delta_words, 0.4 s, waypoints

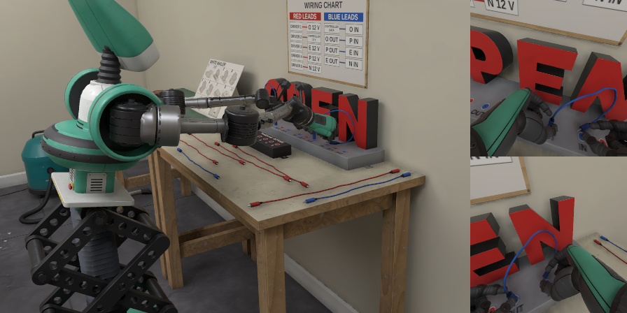R 296 491 1696, 16 72 67, 97 0 -24, 8, tips 15 30 124, 15 64 125, 7 43 74, -10 40 66, -21 39 60. L 258 494 1778, 58 71 -40, -56 -1 -83, 9, tips 15 -30 125, 15 -63 126, 6 -44 74, -10 -40 66, -22 -39 60. Base. Camera 578, -2 31 95, 100 6 0

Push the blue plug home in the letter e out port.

R right 0t500500500i500500500m500500500r500500500l500500500 L right 3 down 1 near 1 cw 1 close 5t500495500i500505500m500500500r500500500l500500500 B500500500
